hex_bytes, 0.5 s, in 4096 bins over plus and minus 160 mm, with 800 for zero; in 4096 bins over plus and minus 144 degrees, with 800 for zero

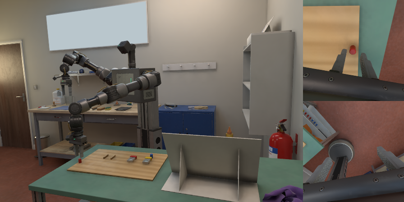R -703 167 1839, 0 100 0, -72 0 69, 110. L -464 498 1323, 0 100 0, -85 0 52, 34. Base. Camera 557, -1 14 99, 100 4 0

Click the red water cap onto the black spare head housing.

8008008008008008000007FA7E194E800800800B1B800800800
